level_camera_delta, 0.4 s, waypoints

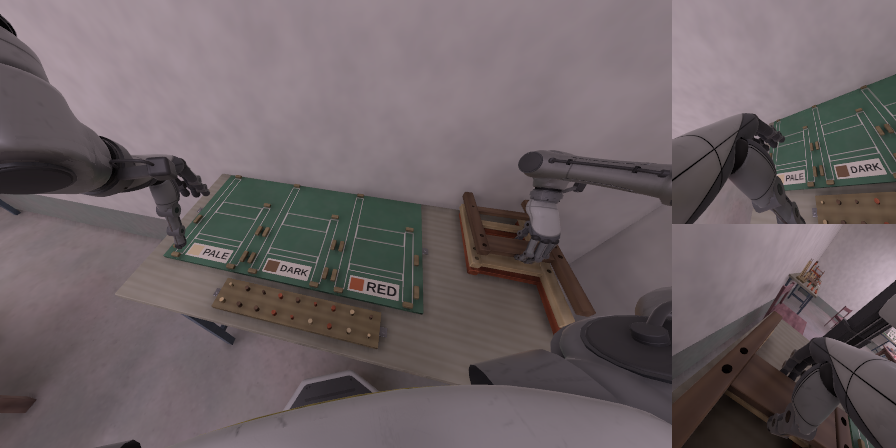R 551 548 366, -1 100 0, -20 0 -98, 54, tips 13 14 134, 25 84 135, 7 85 135, -11 85 131. L -259 296 275, 0 100 0, 18 0 -98, 104, tips 9 10 133, 25 -112 135, 6 -113 135, -11 -113 131. Base. Camera 636, 0 77 64, 100 0 0

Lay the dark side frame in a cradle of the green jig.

R401499500501546499485t504544487i498475494m500487497r500494499 L500500500500500500500 B500500500
